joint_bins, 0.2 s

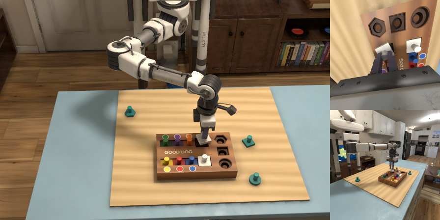R joints 41 97 -87 102 97 -92 -29, 733 95 99, 0 0 -100, 100 2 0, 16. Torso joints 602. Base. Camera 1606 -74 1093, -71 2 -71, 3 100 0

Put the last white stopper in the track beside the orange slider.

129 127 127 125 128 128 127 16 128 128 128 128
